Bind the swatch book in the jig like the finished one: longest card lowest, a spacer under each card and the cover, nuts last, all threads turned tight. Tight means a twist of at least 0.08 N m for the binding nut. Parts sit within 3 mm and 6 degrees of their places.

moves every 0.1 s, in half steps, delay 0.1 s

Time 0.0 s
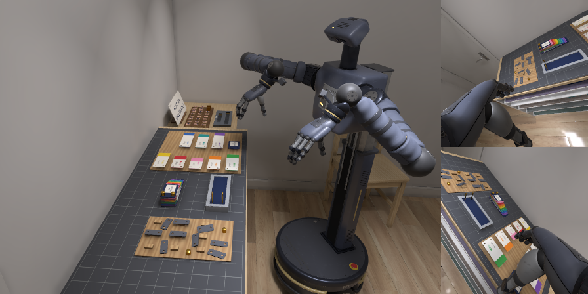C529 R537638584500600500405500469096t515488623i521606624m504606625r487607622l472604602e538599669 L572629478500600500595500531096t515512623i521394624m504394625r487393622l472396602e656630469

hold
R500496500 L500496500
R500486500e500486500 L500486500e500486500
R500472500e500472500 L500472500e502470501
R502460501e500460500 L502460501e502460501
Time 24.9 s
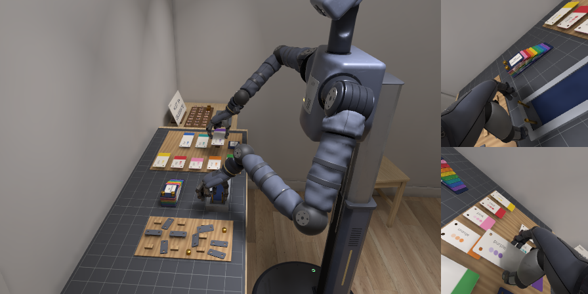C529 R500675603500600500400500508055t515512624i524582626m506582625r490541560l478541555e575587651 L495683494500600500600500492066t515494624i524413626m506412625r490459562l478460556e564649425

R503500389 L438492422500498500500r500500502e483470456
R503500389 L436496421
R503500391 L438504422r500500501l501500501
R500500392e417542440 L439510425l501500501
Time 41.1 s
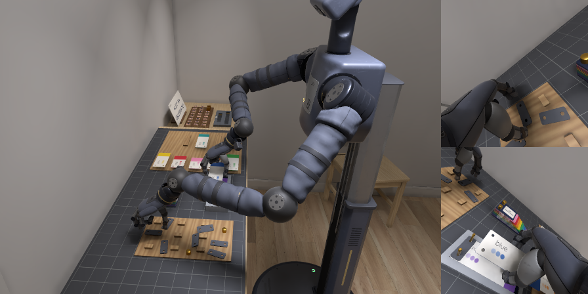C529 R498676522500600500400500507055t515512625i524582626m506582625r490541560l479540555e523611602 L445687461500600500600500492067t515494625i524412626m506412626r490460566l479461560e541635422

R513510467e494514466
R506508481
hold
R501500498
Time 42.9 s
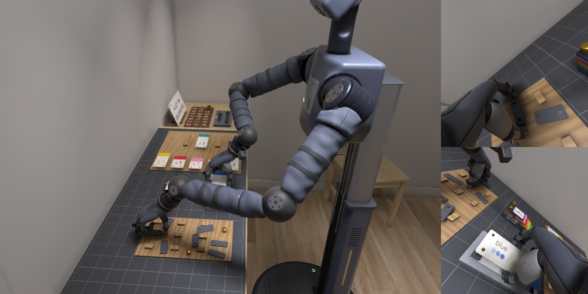C529 R501680515500600499400500507055t516512625i524582626m506582625r490541560l478541554e522616594 L445694461500600500600500493067t515494625i524412626m506412626r490460566l479461560e542637424

R500500500 Lt500497500i500504500m500505500
R500504500503498499500
R500508500 Li500504500m500505500
R500508500 Lt500497500i500504500m500504500
R500506500
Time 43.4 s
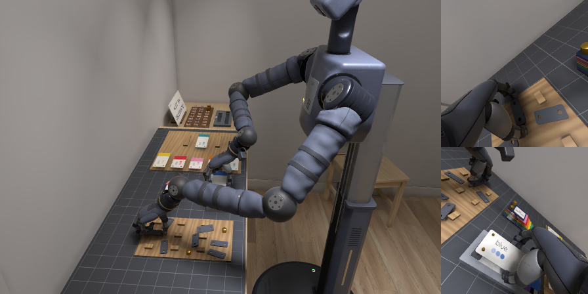C529 R501681515500600500400500506055t516512625i524582626m506582625r490541560l478541554e522616593 L445694461500600500600500493060t515491625i524416626m506417626r490460566l479461560e542637424

L500500500
Lt500500499
Lt500496499i500502499m500503499r500499498l500500498
Lt500496500r500500497
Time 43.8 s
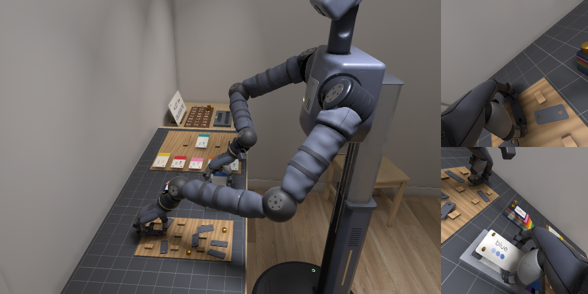C529 R501682515500600500400500506055t516512625i524582626m506582625r490541560l478541554e522616593 L445694461500600500600500493057t515490625i524419626m506419626r490460566l479461560e542637424

Lt500494500i500503500m500504500r500500497l501500497
R500500500 Li500503500r500500497
R500508500499500502500 L500494500l500500498
R502516501 L500488500m500503499r500499498l500499498
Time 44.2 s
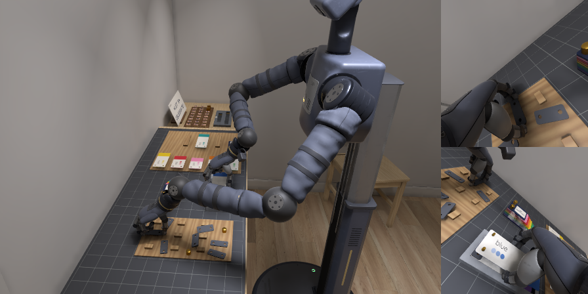C529 R500682515500600500400500506055t516512625i524582626m506582625r490541560l478541554e522616593 L445694461500600500600500493055t515490624i524420625m506420626r490460563l479461557e542637424

R502524501 L500482500
R503528499 L500476500
R500524500t499505500e501506496 L500472500
R500516500e499500497 L501472498
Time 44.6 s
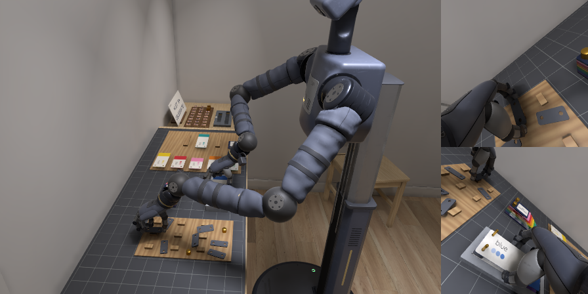C529 R501687515500600500400500506055t516512625i524582626m506582625r490541560l478541554e524619592 L445690461500600500600500493055t515490624i524420625m506420625r490459561l479460555e541636423

R500508500 L500480500
hold
hold
hold
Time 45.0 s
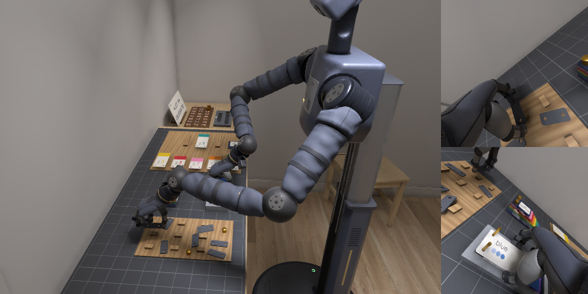C529 R501689515500600500400500506055t515512625i524582626m506582626r490541560l478541554e524619592 L445686461500600500600500493055t515490624i524420625m506420625r490459561l479460555e541635422

hold
Rt500504500i499499500m500498500
Rt500501500i500499500m500499500
Rt500499500i500501500m500501500
Rt500498500i500502500m500502500
Rt500497500i500504500m500504500
Rt500496500i500505500m500505500
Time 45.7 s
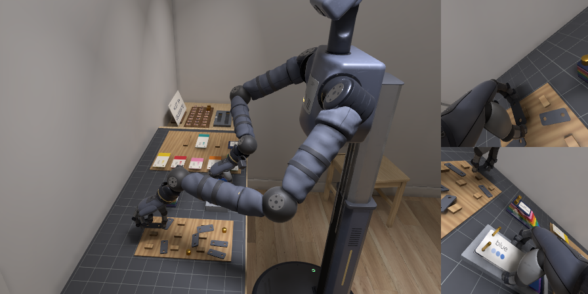C529 R501689515500600500400500506058t515510625i524584626m506584626r490541560l478541554e524619592 L445686461500600500600500493055t515490624i524420625m506420625r490459561l479460555e541635422

Rt500496500r500500502l500499502
Rr500499504l500499504
Rr500499505
Rr500499503l501499503
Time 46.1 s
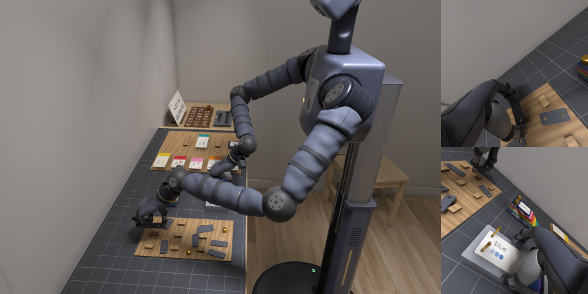C529 R501689515500600500400500506066t515506625i524588626m506588626r490540563l478540557e524619592 L445686461500600500600500493055t515490624i524420625m506420625r490459561l479460555e541635422

R500498500r500500502l501500501
R501484504l501500501
R498470512l500500501
R493468534
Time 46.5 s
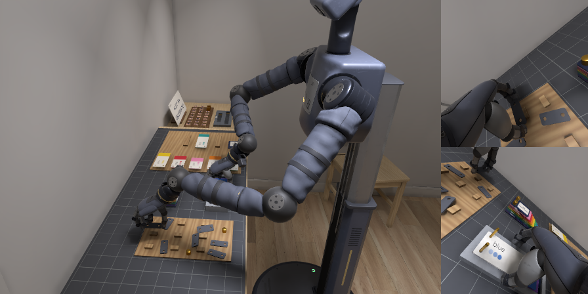C529 R501687516500600500400500506067t515506625i524588626m506588626r490540566l479539559e524618593 L445686461500600500600500493055t515490624i524420625m506420625r490459561l479460555e541635422

R489474558
R485482582e517466575
R483488595e524460586
R483492600e534462587
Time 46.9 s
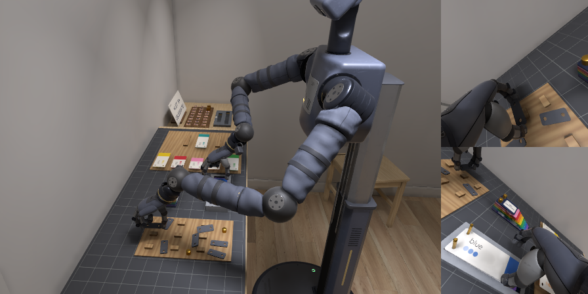C529 R498682530499600500400499506067t515506625i524588626m506588626r490540566l479539560e525613604 L445686461500600500600500493055t515490624i524420625m506420625r490459561l479460555e541635422

R483496600e544466584 L502498501
R483498600500502500500e548466577 L512490508
R482500599e550466572 L524480516
R482500599e554466566 L538466525
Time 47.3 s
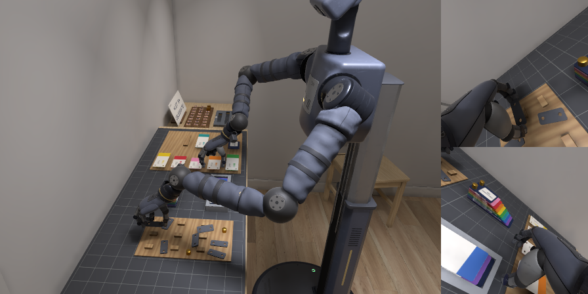C529 R494681552500600500400500507067t515506625i524588626m506588626r490540566l479539560e534605623 L447685462500600500600500493055t515490624i524420625m506420625r490459561l479460555e542635422

R483500600e556466561 L551458536
R483500600e556466553 L568462548e522508484
R483500600e554470546 L582470557
R481498601e551470538 L587482561
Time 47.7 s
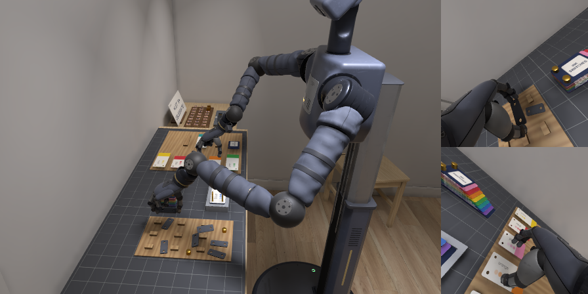C529 R490681574500600500400500507067t515506625i524588626m506588626r490540566l479539560e546597636 L460677471500600500600500493055t515490624i524420625m506420625r490459561l479460555e546637419

R482500599 L590494564
R482500599 L590500564500502500500
R481500601 L588500563
R483500602501502498500 L585500562
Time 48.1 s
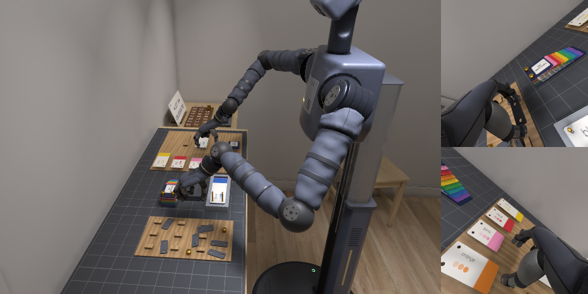C529 R485681597500600500400500507067t515506625i524588626m506588626r490540566l479539560e557591644 L479675485499600500600501492055t515490624i524420625m506420625r490459561l479460555e553642420

R483502600 L580504556
R482506599e520480511 L566508548
R483512595 L551510536e513514517
R483518581 L532510523
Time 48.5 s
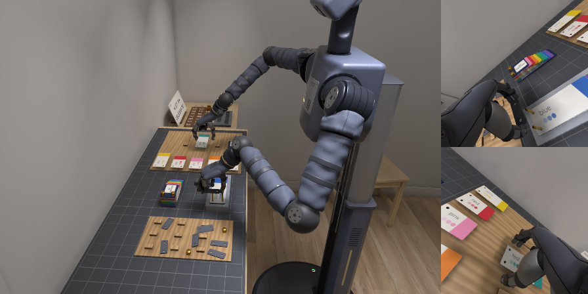C529 R481682619500600500400500507067t515506625i524588626m506588626r490540566l479539560e564587648 L496676497499600500600501492055t515490624i524420625m506420625r490459561l479460555e559648426

R486524567 L517508512t501495500i499503500r500499499
R490522547 L507506504501502498500
R494516532
R497510516
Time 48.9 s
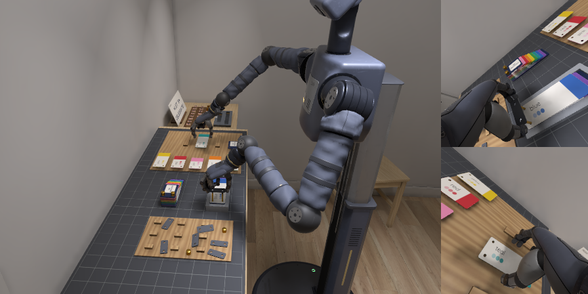C529 R479687632500600500400500507067t515506625i524588626m506588626r490540566l479539560e562587647 L499678500500600500600500492055t515490624i523420625m506420625r490458560l479460555e560649427

hold
hold
hold
hold
R500510500 L500502500
